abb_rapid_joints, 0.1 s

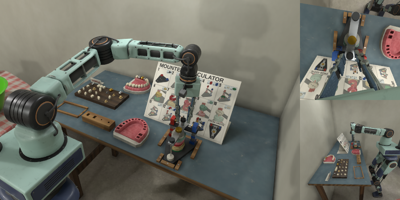R joints -7 80 -93 90 79 93 73, 457 -336 994, -2 0 -100, -40 92 0, 32. Torso joints 415. Base. Camera -273 -560 1586, 73 39 -56, 47 -88 1
MoveAbsJ [-6.9,80.3,-92.7,89.6,79.4,92.6,73.1], vmax, fine, tool0;
g_MoveTo 31.6;
Set_torso [415.3];
Set_base [0.0,0.0,0.0];

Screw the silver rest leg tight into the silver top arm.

MoveAbsJ [-7.1,79.2,-91.5,89.8,78.2,91.3,44.5], vmax, fine, tool0;
